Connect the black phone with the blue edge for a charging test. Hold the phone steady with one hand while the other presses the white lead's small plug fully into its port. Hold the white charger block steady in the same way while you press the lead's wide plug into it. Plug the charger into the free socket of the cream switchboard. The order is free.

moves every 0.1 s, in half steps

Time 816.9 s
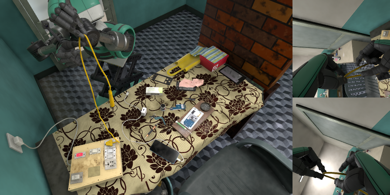C554 R439591368589461475472499404009t515529625i515564626m507543574r490540566l479539560e342650445 L446577367555582485528499596000t516462626i517446626m506455562r490457556l478458551e425613423

hold
hold
hold
hold
hold
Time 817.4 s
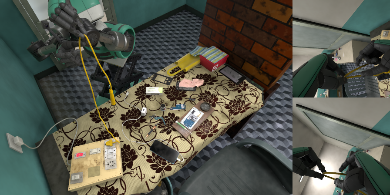C554 R439591368589461475472499404009t515529625i515564626m507543574r490540566l479539560e342650445 L446577367555582485528499596000t516462626i517446626m506455562r490457556l478458551e425613423

hold
hold
hold
hold
hold
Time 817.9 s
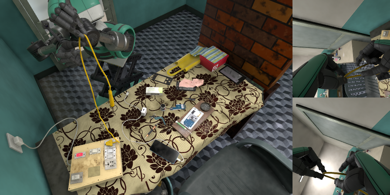C554 R439591368589461475472499404009t515529625i515564626m507543574r490540566l479539560e342650445 L446577367555582485528499596000t516462626i517446626m506455562r490457556l478458551e425613423

hold
hold
hold
hold
hold
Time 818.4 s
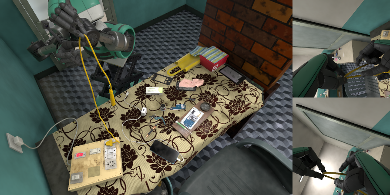C554 R439591368589461475472499404009t515529625i515564626m507543574r490540566l479539560e342650445 L446577367555582485528499596000t516462626i517446626m506455562r490457556l478458551e425613423

hold
hold
hold
hold
hold
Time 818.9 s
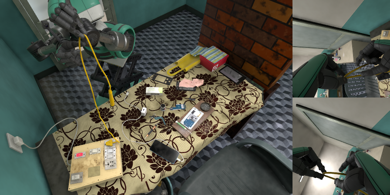C554 R439591368589461475472499404009t515529625i515564626m507543574r490540566l479539560e342650445 L446577367555582485528499596000t516462626i517446626m506455562r490457556l478458551e425613423

hold
hold
hold
hold
hold
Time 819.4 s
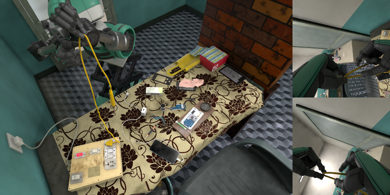C554 R439591368589461475472499404009t515529625i515564626m507543574r490540566l479539560e342650445 L446577367555582485528499596000t516462626i517446626m506455562r490457556l478458551e425613423

hold
hold
hold
R504500500t500504500i500495500
R510498498t500506500i501494500
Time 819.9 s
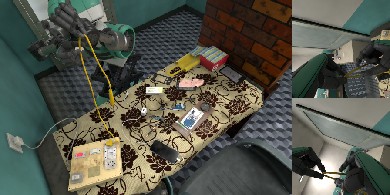C554 R439591368589461475472499404006t515531625i515562626m507543574r490540566l479539560e342651445 L446577367555582485528499596000t516462626i517446626m506455562r490457556l478458551e425613423

Ri501493500
Rt500505500i501493500
R499500502t500505500i501494500
Rt500505500i501493499
Rt500505500i501493499
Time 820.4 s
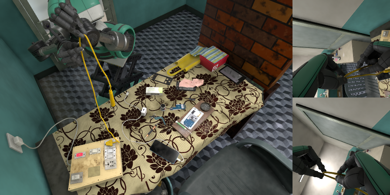C554 R440591368589461475472499404000t515538625i517554626m507543574r490540566l479539560e343651445 L446577367555582485528499596000t516462626i517446626m506455562r490457556l478458551e425613423

Rt500506499i501494498
Rt500508499i501493498
Rt500507498
Rt501515495i502486495m500500498r500500498l500500498
Rt502522491i504479491m500500497r500500497
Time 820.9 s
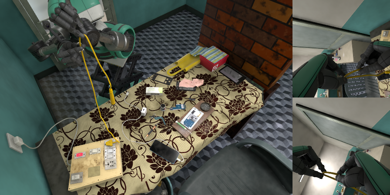C554 R440591368589461475472499404000t516540625i516552626m507543573r490540565l479539559e343651445 L446577367555582485528499596000t516462626i517446626m506455562r490457556l478458551e425613423

Rt502523490i504477490m500500497l501500497
Rm500500497r500500497
Rm500500497r500500497l501501497
Rm500500497r500500497
Rm500500497r500500497l500500498
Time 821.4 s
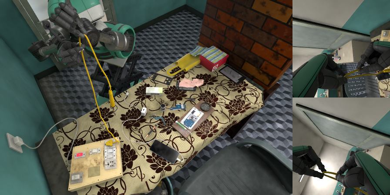C554 R440591368589461475472499404000t516540625i517551626m507543568r490540560l479540555e343651445 L446577367555582485528499596000t516462626i517446626m506455562r490457556l478458551e425613423

Rm500500497r500500497l500500498
Rm500500497l500500498
Rm500500497r500501498l500501498
hold
Rm500501498l500501499
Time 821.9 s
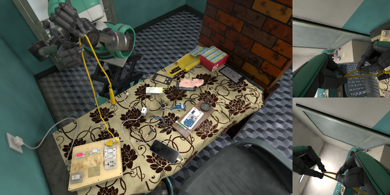C554 R440591368589461475472499404000t516540625i517551626m507543564r490541557l479541552e343651445 L446577367555582485528499596000t516462626i517446626m506455562r490457556l478458551e425613423

Rr499501499l500501499
Rm500501499
Rr499501499
Rr500501499
Rr500502499
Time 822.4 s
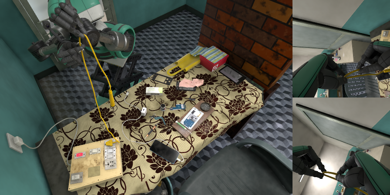C554 R440591368589461475472499404000t516540625i517551626m507545563r490542556l478542551e343651445 L446577367555582485528499596000t516462626i517446626m506455562r490457556l478458551e425613423

hold
hold
hold
hold
hold
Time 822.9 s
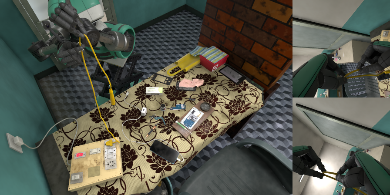C554 R440591368589461475472499404000t516540625i517551626m507545563r490543556l478542551e343651445 L446577367555582485528499596000t516462626i517446626m506455562r490457556l478458551e425613423

hold
hold
hold
hold
hold
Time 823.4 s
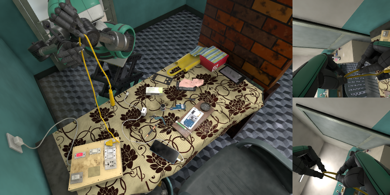C554 R440591368589461475472499404000t516540625i517551626m507545563r490543556l478542551e343651445 L446577367555582485528499596000t516462626i517446626m506455562r490457556l478458551e425613423

hold
hold
hold
hold
hold
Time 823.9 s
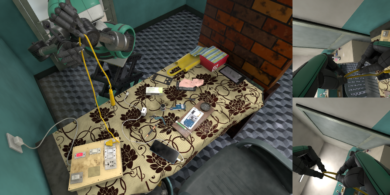C554 R440591368589461475472499404000t516540625i517551626m507545563r490543556l478542551e343651445 L446577367555582485528499596000t516462626i517446626m506455562r490457556l478458551e425613423

hold
hold
hold
hold
hold
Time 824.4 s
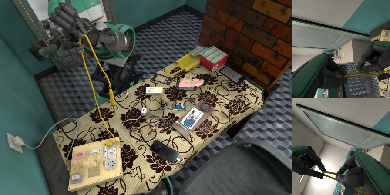C554 R440591368589461475472499404000t516540625i517551626m507545563r490543556l478542551e343651445 L446577367555582485528499596000t516462626i517446626m506455562r490457556l478458551e425613423

hold
hold
hold
hold
L504504497500500504500e496500504
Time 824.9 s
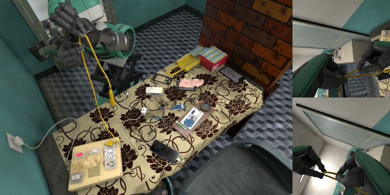C554 R440591368589461475472499404000t516540625i517551626m507545563r490543556l478542551e343651445 L446577367555582485528499596000t516462626i517446626m506455562r490457556l478458551e425613423

L509508496501500507500e498500504
L512510495502500510500e502500501
L512512495504500511500e504500497
L512514495504500511500e499502497
L511516496503500508500e497506496
